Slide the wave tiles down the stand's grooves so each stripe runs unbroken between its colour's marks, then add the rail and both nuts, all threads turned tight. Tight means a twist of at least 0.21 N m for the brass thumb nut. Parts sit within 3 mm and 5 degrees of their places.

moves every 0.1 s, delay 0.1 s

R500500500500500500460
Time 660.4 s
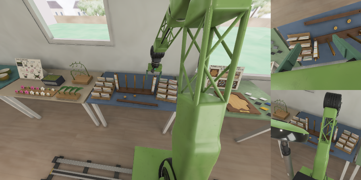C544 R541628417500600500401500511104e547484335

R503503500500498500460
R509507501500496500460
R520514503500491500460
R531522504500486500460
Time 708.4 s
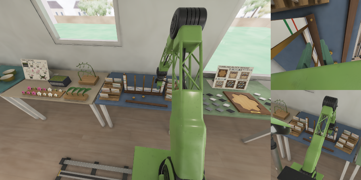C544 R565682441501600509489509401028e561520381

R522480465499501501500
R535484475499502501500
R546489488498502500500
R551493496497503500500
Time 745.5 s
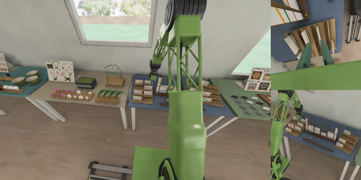C544 R545665441500600500489500401029e548509371

R475509501
R465512501
R458516501
R455518501
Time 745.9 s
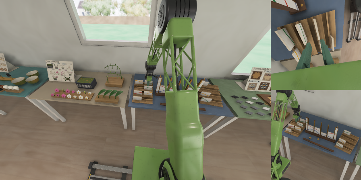C544 R533669441500600500489500401029e542512373

R455522502
R458526502
R466529501
R475531500
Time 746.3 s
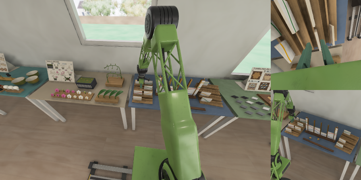C544 R515679442500600500489500401029e529519378

R486525500
R495517500
R499508500
hold
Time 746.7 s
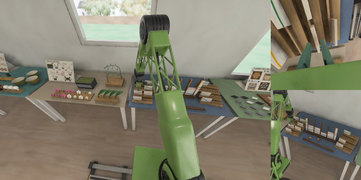C544 R510689442500600500489500401029e523526384

R500500500
hold
hold
R500504500
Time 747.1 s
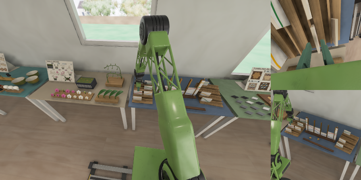C544 R510689442500600500489500401029e523527384

R500509500
R500513500
R500513500
R500511500
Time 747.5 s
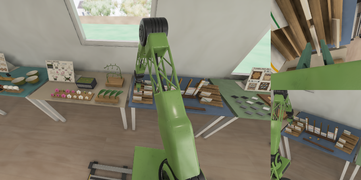C544 R510693442500600500489500401029e523529386

R500508500
hold
hold
R500500500500500500479
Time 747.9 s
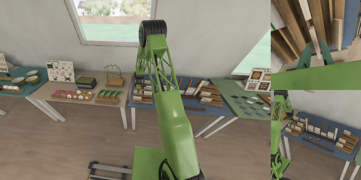C544 R510696442500600500489500401029e522531388

hold
hold
hold
hold
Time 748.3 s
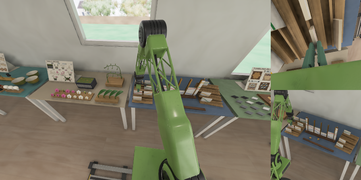C544 R510696442500600500489500401010e522531388

hold
R500500500500500500497
hold
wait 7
R499493501
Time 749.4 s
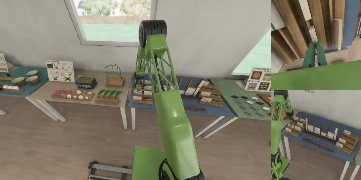C544 R510696442500600500489500401010e522531388

R500485501
R500475500
R501468500
R506458500
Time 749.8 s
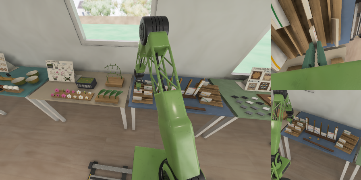C544 R509688442500600500489500401010e523527384

R513452500
R522452501
R530456502
R538462502
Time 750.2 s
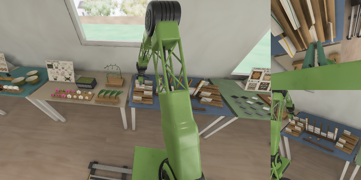C544 R517669442500600500489500401010e529515374

R543467502
R546471503
R548474502
R549477501
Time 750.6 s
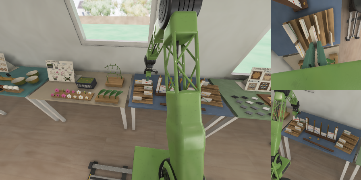C544 R535654443500600500489500401010e541506367

R550479502
R550480502
R551481501
R551482501
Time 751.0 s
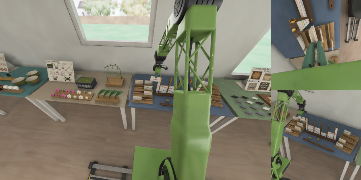C544 R557645444500600500489500401010e554501362

R552482501
R552482501
R552483501
R551484501
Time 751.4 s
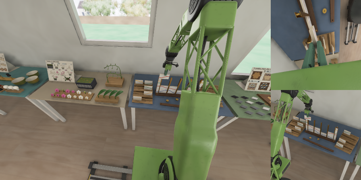C544 R580638445500600500489500401010e566499358

R551484501
R552485501
R553486501
R553488502
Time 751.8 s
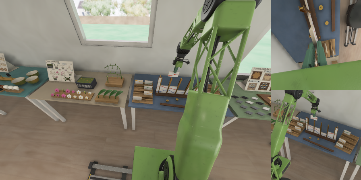C544 R602631445500600500489500401010e578499355

R553491501
R554496501
R553502501
R548512501
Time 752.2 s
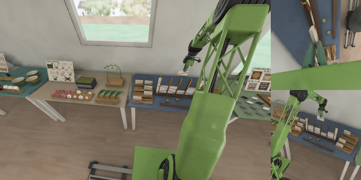C544 R626628446500600500489500401010e590501355

R540521501
R524521501
R509517500
R501509500
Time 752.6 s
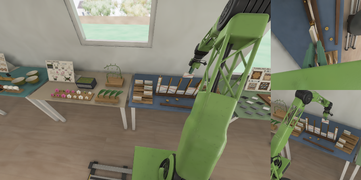C544 R640636446500600500489500401010e600507359

hold
hold
hold
hold
hold
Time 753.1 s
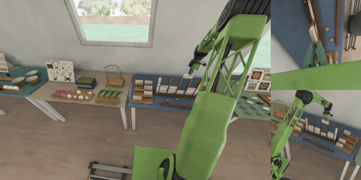C544 R640637446500600500489500401010e601508360

R499503500
R499506501
R499508501
R500509500
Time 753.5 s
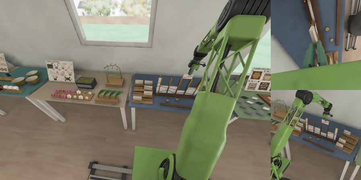C544 R640639446500600500489500401010e601509360

R500514500
R500520500
R500532500
R500541500501500500500
